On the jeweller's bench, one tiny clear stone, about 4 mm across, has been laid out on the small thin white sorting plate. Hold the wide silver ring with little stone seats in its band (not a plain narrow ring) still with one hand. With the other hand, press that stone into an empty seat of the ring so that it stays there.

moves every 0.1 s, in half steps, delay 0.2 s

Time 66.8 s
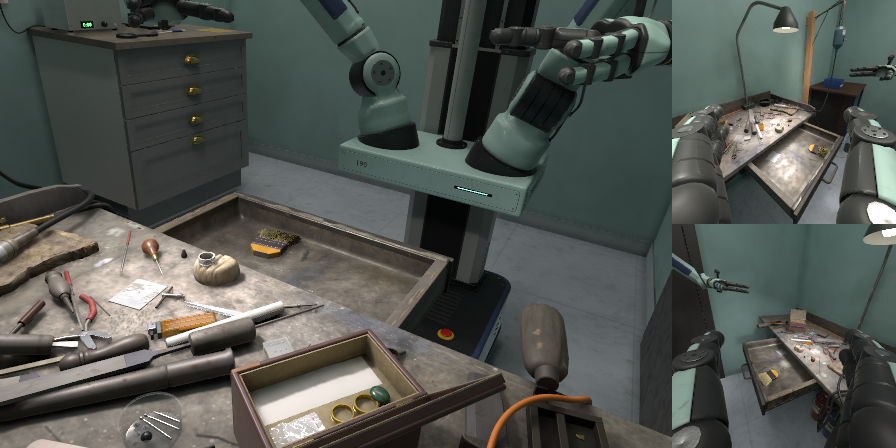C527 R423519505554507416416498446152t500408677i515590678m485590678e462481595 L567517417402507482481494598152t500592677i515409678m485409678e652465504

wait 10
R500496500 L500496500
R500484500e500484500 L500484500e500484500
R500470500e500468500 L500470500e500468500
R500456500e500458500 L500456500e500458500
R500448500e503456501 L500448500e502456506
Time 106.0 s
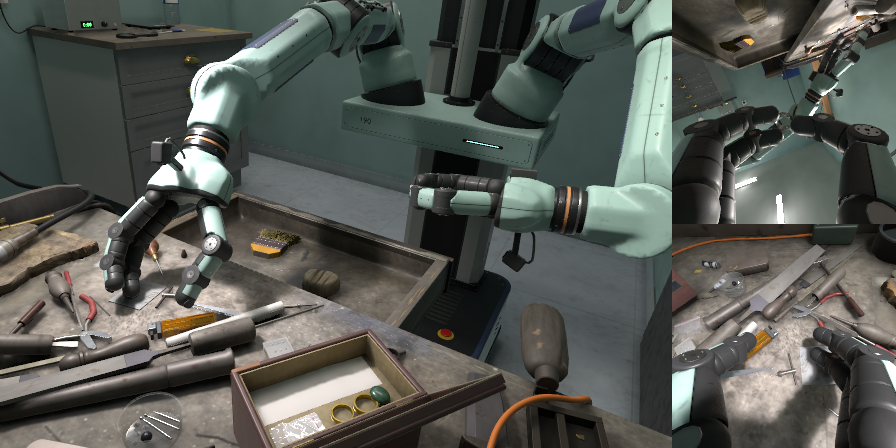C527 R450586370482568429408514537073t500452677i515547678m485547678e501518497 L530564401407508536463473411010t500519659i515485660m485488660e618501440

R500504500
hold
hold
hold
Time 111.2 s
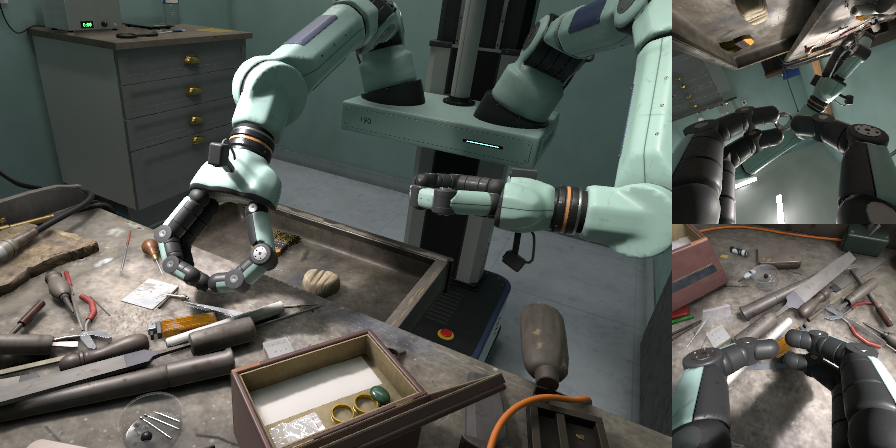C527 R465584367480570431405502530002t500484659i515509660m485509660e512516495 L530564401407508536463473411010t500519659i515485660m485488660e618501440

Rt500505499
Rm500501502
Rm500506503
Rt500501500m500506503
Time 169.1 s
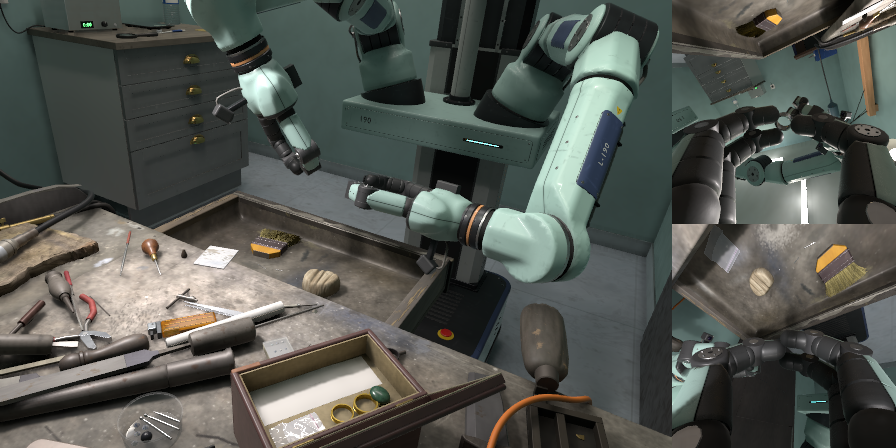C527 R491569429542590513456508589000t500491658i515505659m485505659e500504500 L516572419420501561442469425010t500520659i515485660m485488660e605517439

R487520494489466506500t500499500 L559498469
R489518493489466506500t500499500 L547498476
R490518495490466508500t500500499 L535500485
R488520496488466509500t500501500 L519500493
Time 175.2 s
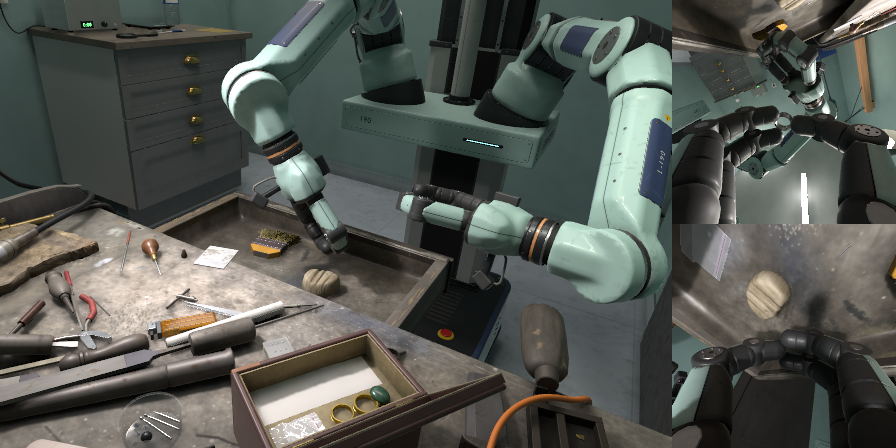C527 R507601424553584490476526594000t500491658i515505659m485505659e511501498 L531571412421501561442469425010t500519659i515485660m485488660e613520438

R513500489504530477500
R513500489505530479500
R513498489503530480500
R513502489503530480500
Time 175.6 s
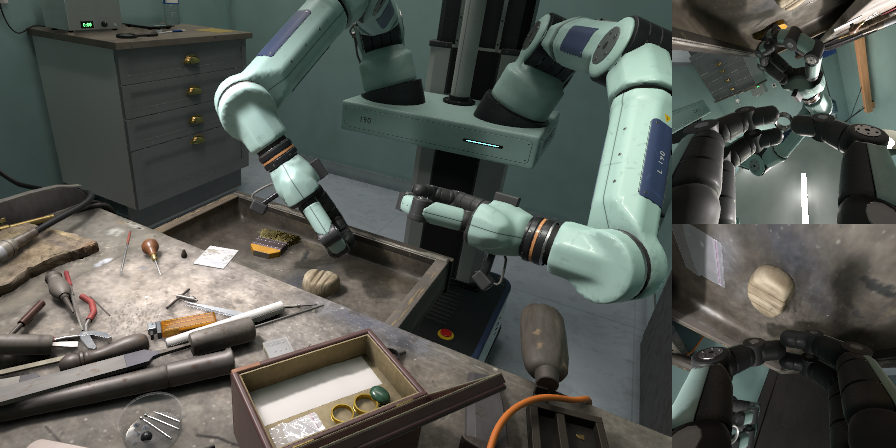C527 R510600421562576480502524597000t500491658i515505659m485505659e509502498 L531571412421501561442469425010t500519659i515485660m485488660e613520438

R515506488503530480500
R517508489505530479500
R518510491504530477500
R518512491502530478500
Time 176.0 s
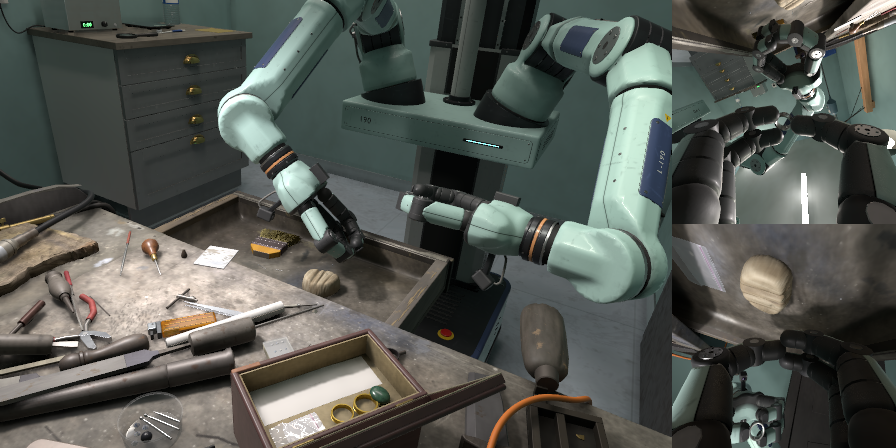C527 R513601417567566466530518594000t500491658i515505659m485505659e509502498 L531571412421501561442469425010t500519659i515485660m485488660e613520438

R518512491503530480500
R520510490505530479500
R520512490505530479500
R519518493503528480500
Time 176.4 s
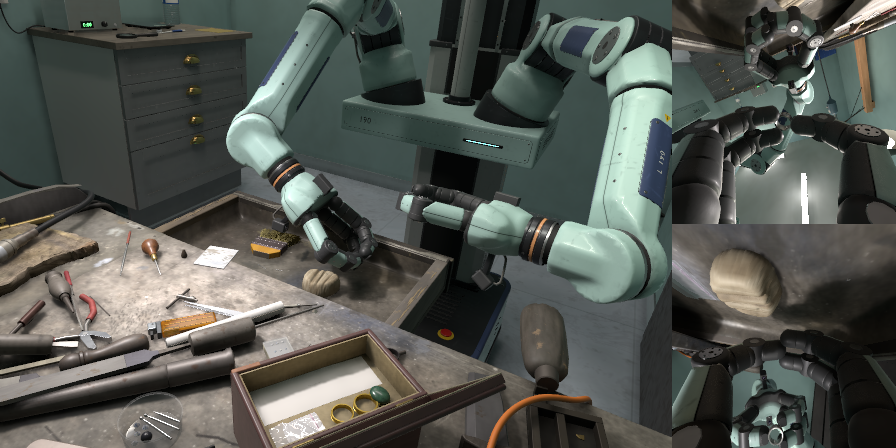C527 R517603415568556453552509585000t500491658i515505659m485505659e509502498 L531571412421501561442469425010t500519659i515485660m485488660e613520438

R513520495503520486500
R506522498502510493500e507516495
R502514499
hold
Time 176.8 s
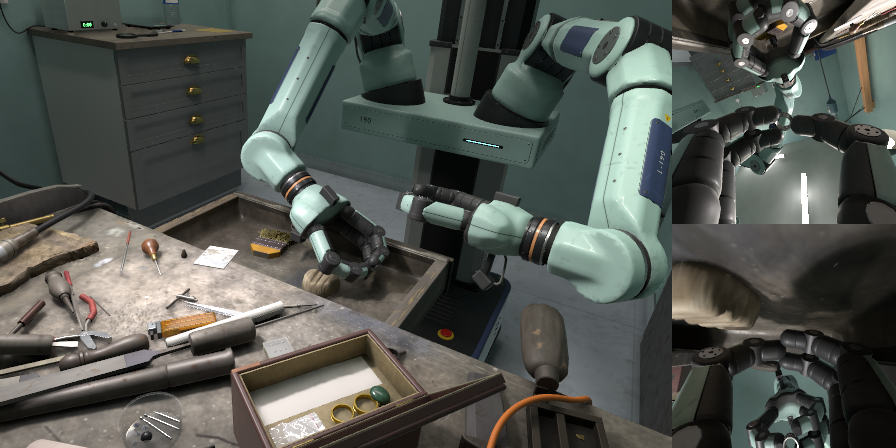C527 R520607413566550444564500577000t500491658i515505659m485505659e509504497 L531571412421501561442469425010t500519659i515485660m485488660e613520438

Lt500497499i500505497m500502499
hold
hold
R498484501501498502500
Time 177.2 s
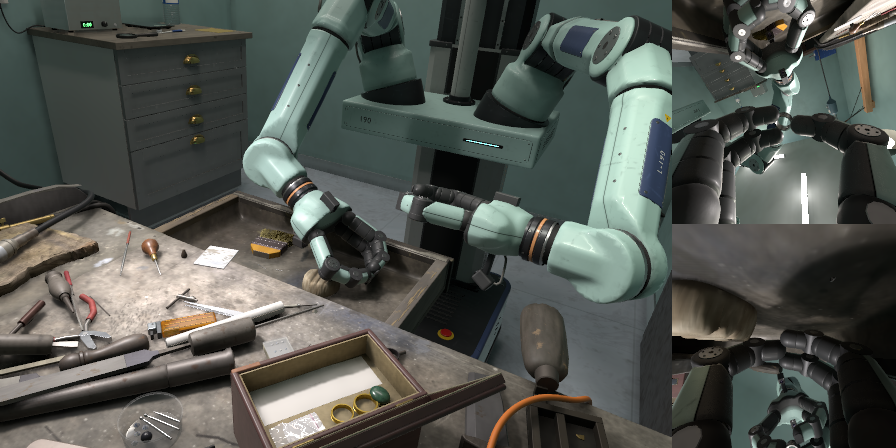C527 R520608414566550444564500576000t500491658i515505659m485505659e510505497 L531571412421501561442469425010t500519659i515485660m485488660e613520438

R496470501500494504500
R489470506498484511500
R482482509496476518500
R480488510495470521500
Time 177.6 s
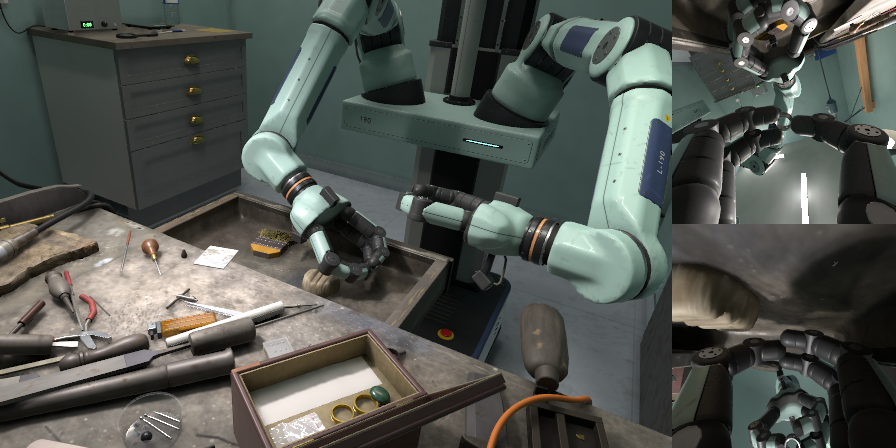C527 R519604414567552447560503580000t500491658i515505659m485505659e510502498 L531571412421501561442469425010t500519659i515485660m485488660e613520438

R480490510498470522500
R478490510498470522500
R481490511496470523500
R481492511496470523500
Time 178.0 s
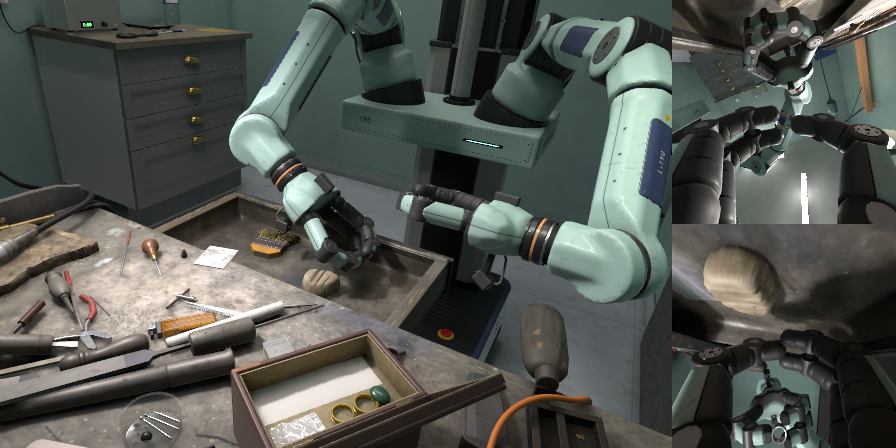C527 R515601417568562460540514591000t500491658i515505659m485505659e509501498 L531571412421501561442469425010t500519659i515485660m485488660e613520438

R483490511498468522500
R485494512498468522500
R488500513496470523500
R492502514496470523500
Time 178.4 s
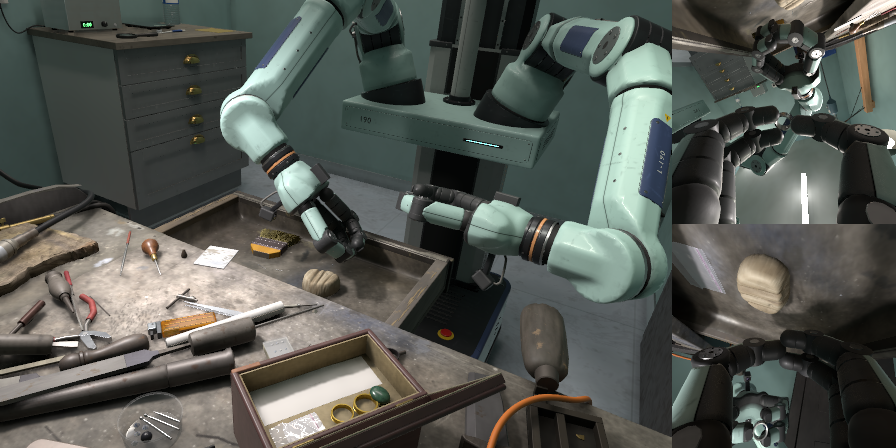C527 R511600419565571472519521596000t500491658i515505659m485505659e509501498 L531571412421501561442469425010t500519659i515485660m485488660e613520438

R492500514498470522500
R492500514498470522500e524500495
R491502516496470523500
R493502515496470523500
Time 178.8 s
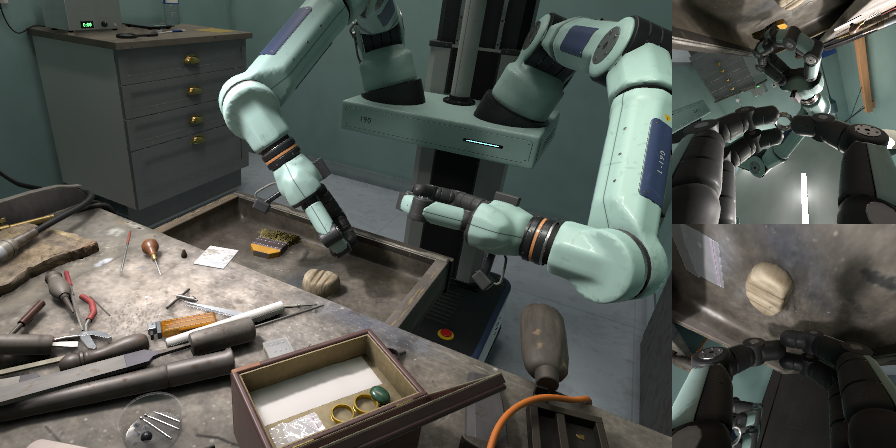C527 R509600422557580483493525597000t500491658i515505659m485505659e512500498 L531571412421501561442469425010t500519659i515485660m485488660e613520438

R490502514498470522500
R492502514498470522500
R493502515496470523500
R493502515496470523500
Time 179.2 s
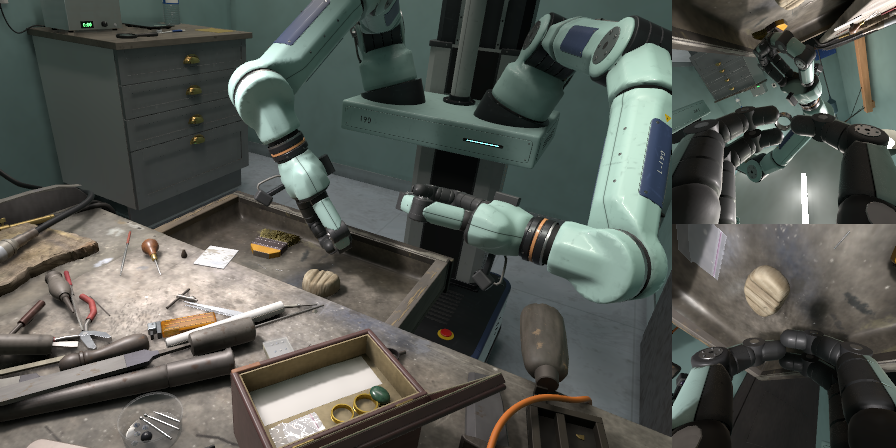C527 R507601426544589494465524591000t500491658i515505659m485505659e517498498 L531571412421501561442469425010t500519659i515485660m485488660e613520438

R493502515498470522500
R491504516498470522500
R494502517496470523500
R494500517496470523500
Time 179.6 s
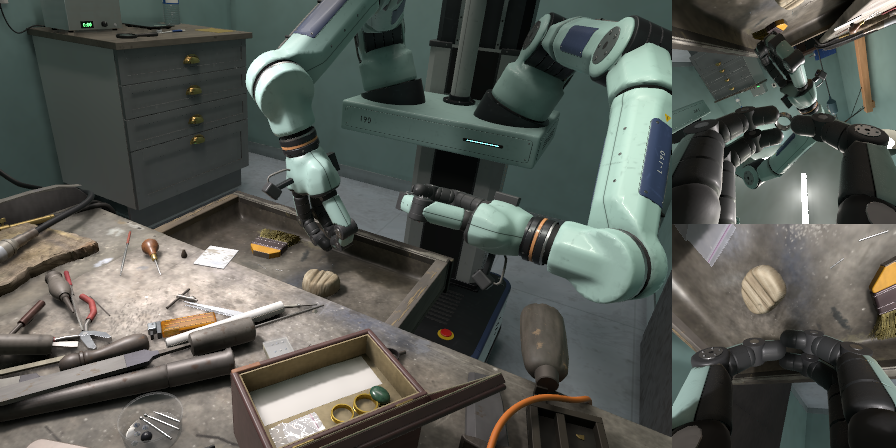C527 R505602429532595499445520581000t500491658i515505659m485505659e524495498 L531571412421501561442469425010t500519659i515485660m485488660e613520438

R494502517496470525500
R496512517496470525500
R499520520498470522500
R501532521497472520500
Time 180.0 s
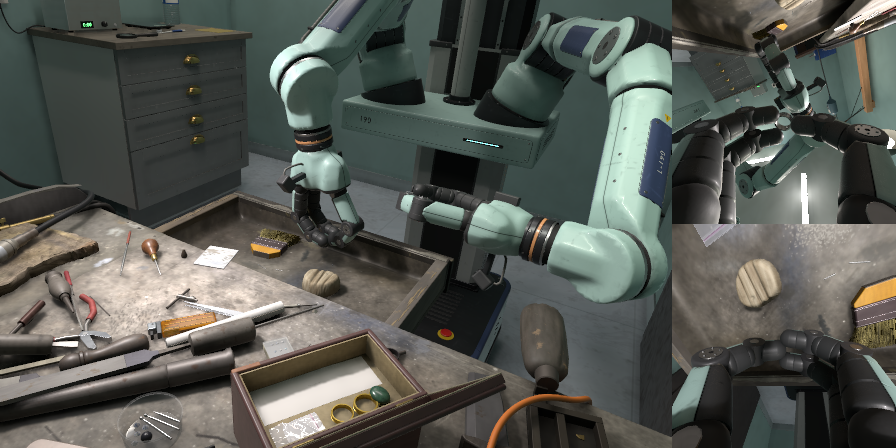C527 R503603433515599501426511566000t500491658i515505659m485505659e533491500 L531571412421501561442469425010t500519659i515485660m485488660e613520438

R501540519498476518500
R502538512498486511500
R501528504
R500514500501500502500
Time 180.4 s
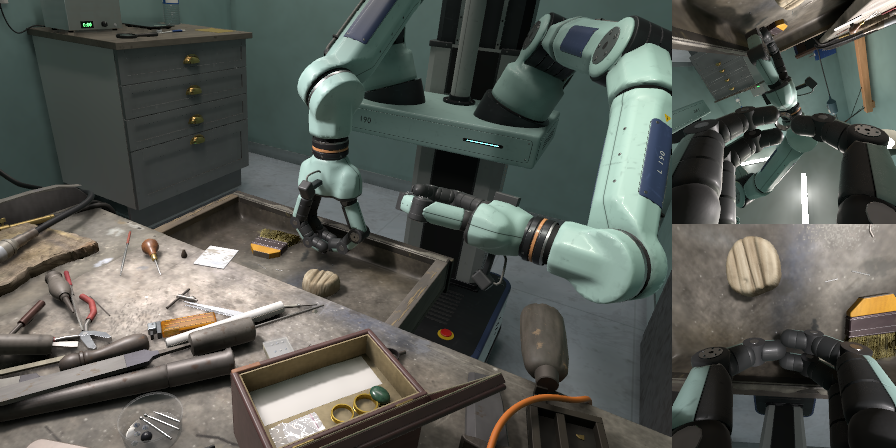C527 R503611437501600500413501550000t500491658i515505659m485505659e539492500 L531571412421501561442469425010t500519659i515485660m485488660e613520438

R500504500
hold
hold
hold
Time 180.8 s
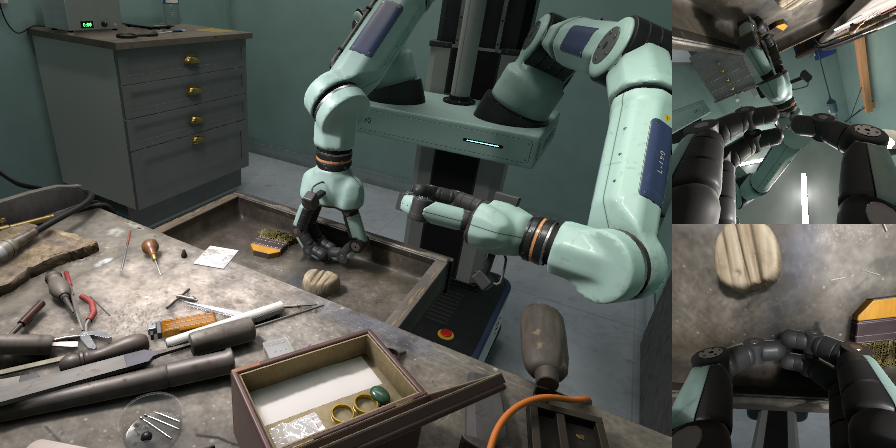C527 R503613437501600501413500550000t500491658i515505659m485505659e540493499 L531571412421501561442469425010t500519659i515485660m485488660e613520438

R500502500 L500502500
R500504500e506508500 L500504500
R500506500e506510500 L500506500
hold
hold
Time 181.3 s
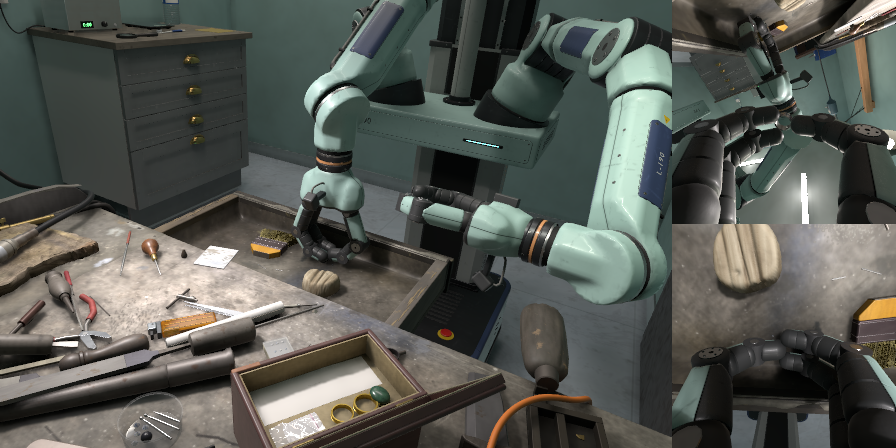C527 R503614437500600500414500550000t500491658i515505659m485505659e541494499 L531572412421501561442469425010t500519659i515485660m485488660e613521438

hold
R500502500
L500502500
R500502500
L500502500
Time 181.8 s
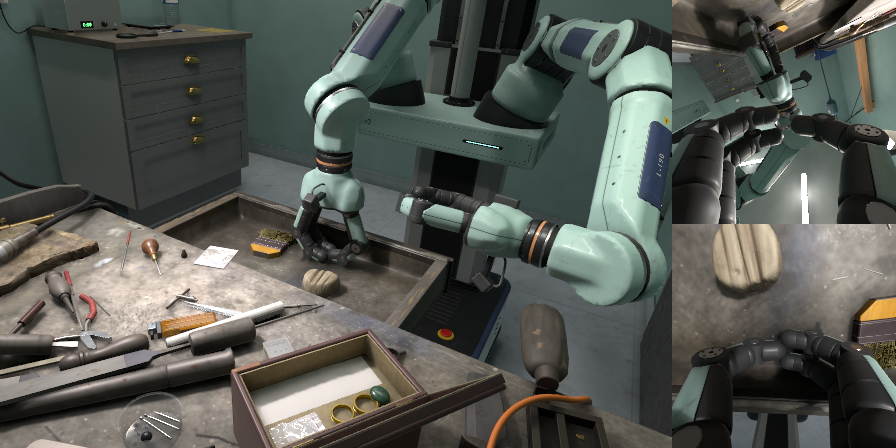C527 R503614437501600500413500550000t500491658i515505659m485505659e541495499 L531572412421501561442469425010t500519659i515485660m485488660e613521438

hold
hold
hold
R499500503
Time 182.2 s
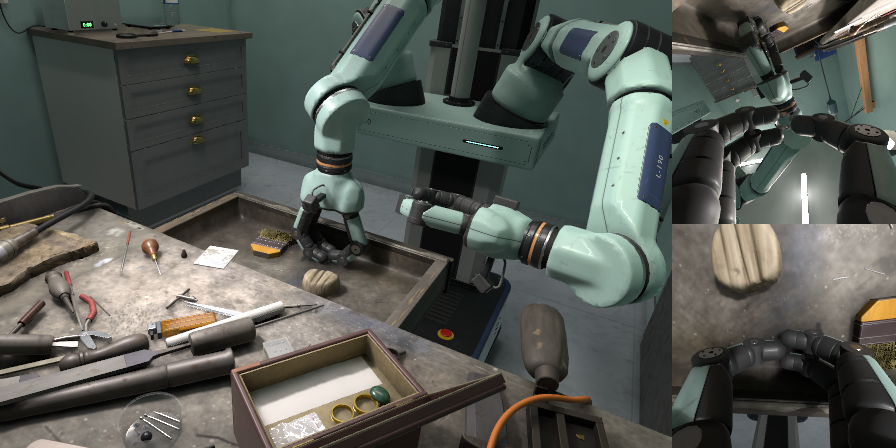C527 R503614437501600500413500550000t500491658i515505659m485505659e541495499 L531573412421501561442469425010t500519659i515485660m485488660e613522438

R499502503e501502502 L500500500e500504500
R500502500 L500502500
hold
Rt500501499
hold
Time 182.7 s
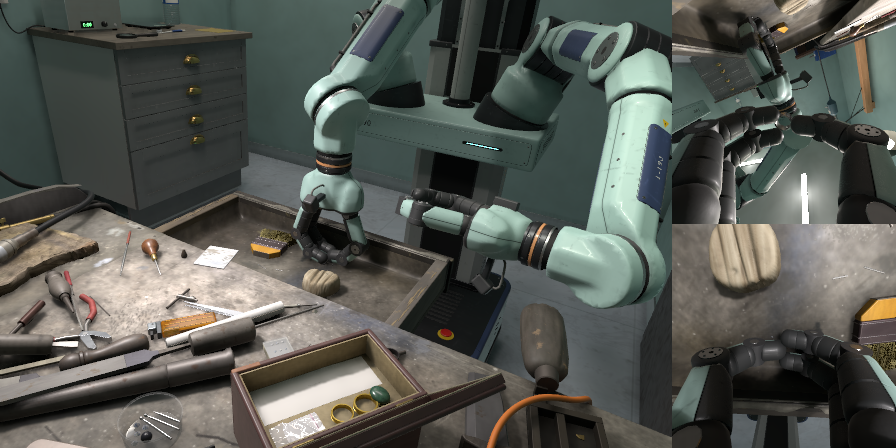C527 R503614437501600500413500550000t500491658i515505659m485505659e541495499 L531573412421501561442469425010t500519659i515485660m485488660e613522438

hold
hold
R500502500
R500504500 L500502500
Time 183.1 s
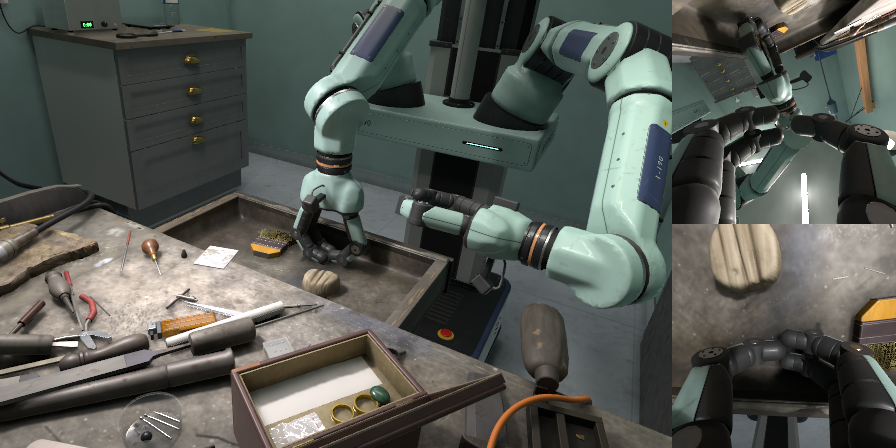C527 R503614437501600500413500550000t500491657i515505659m485505659e541495499 L531573412421501561442469425010t500519659i515485660m485488660e613522438

hold
hold
hold
hold
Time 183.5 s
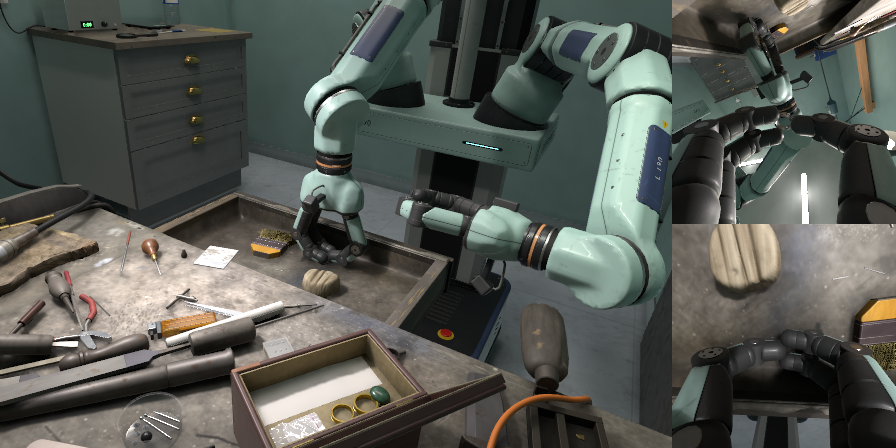C527 R503614437500600500414500550000t500491657i515505659m485505659e541495499 L531573412421501561442469425010t500519659i515485660m485488660e613522438

hold
hold
hold
hold
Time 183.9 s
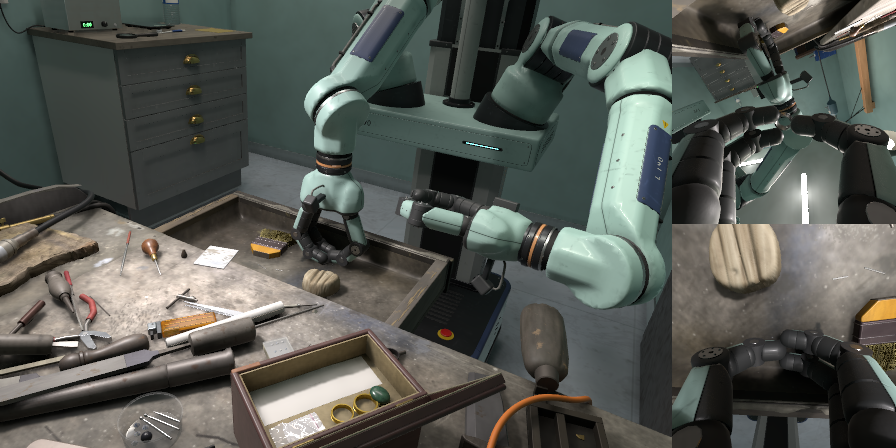C527 R503614437500600500414500550000t500491657i515505659m485505659e541495499 L531573412421501561442469425010t500519659i515485660m485488660e613522438

R500498500
R500492500
R500488500
R500490500m500499500
R505494496
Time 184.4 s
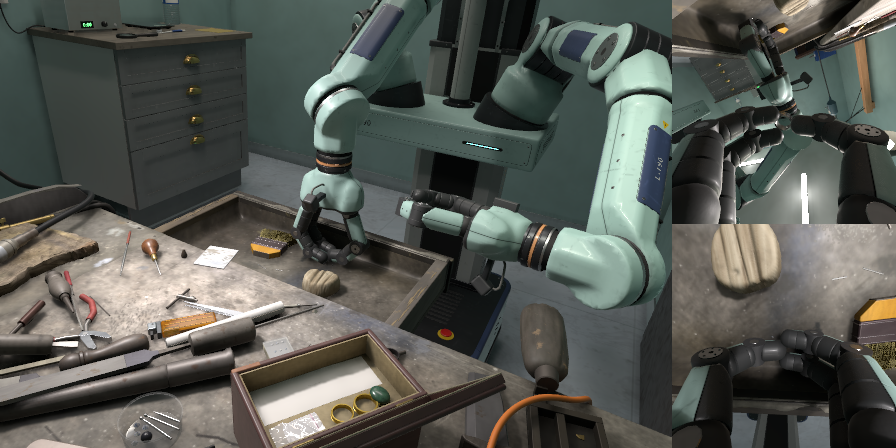C527 R503613437500600500413500550000t500491657i515505659m485505659e541494500 L531573412421501561442469425010t500519659i515485660m485488660e613522438

R507496491
R511498489
R509502490
R506504493t500500501m500501500
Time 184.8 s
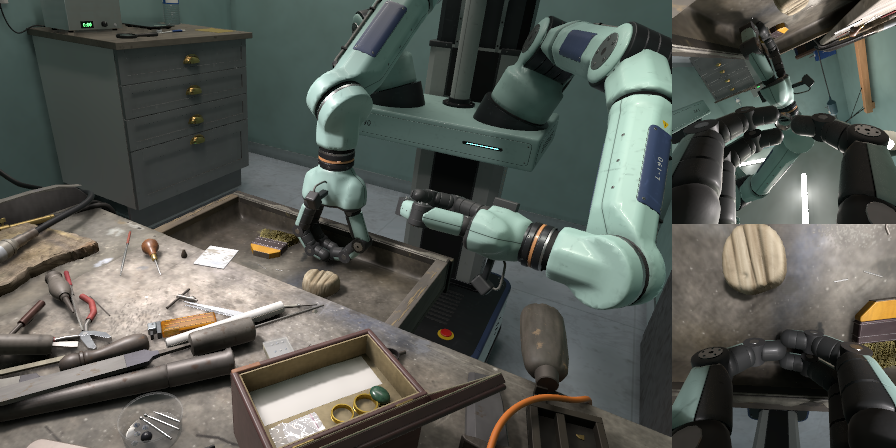C527 R504612435500600501413500550000t500491657i515505659m485505659e541495500 L531573412421501561442469425010t500519659i515485660m485488660e613522438

R501504497
R500504500
hold
R500500500m500499500
